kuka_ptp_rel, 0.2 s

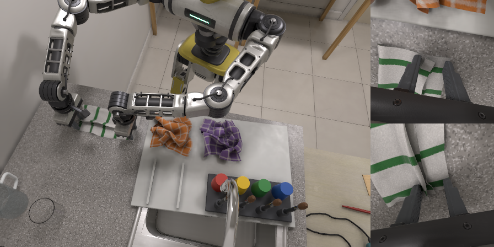R joints 96 30 -116 62 -73 74 -82, 564 -247 191, -2 -1 -100, 94 34 -3, 34. L joints 82 -1 -90 61 84 -87 -8, 491 -50 192, -2 -1 -100, 94 34 -2, 34. Torso joints 446. Base. Camera 730 299 1011, -41 -22 -89, -52 85 3

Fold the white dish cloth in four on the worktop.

R: PTP_REL {A1 -0.61, A2 -1.09, A3 0.66, A4 -2.17, A5 0.09, A6 -0.64, A7 -0.89}
L: PTP_REL {A1 0.14, A2 -0.40, A3 -0.20, A4 -1.65, A5 -0.79, A6 0.28, A7 -1.19}
